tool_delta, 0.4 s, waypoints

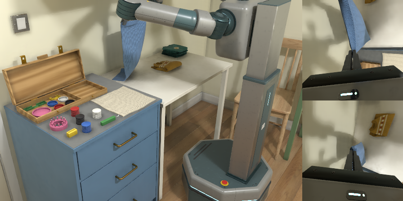R -34 397 1950, -36 89 28, 69 45 -56, 3. L -158 408 1792, -35 89 29, 68 46 -57, 4. Base. Camera 1548, 0 46 89, 100 -1 0

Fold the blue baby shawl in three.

R501499499500500500498 L500500500502500500496 B500500500
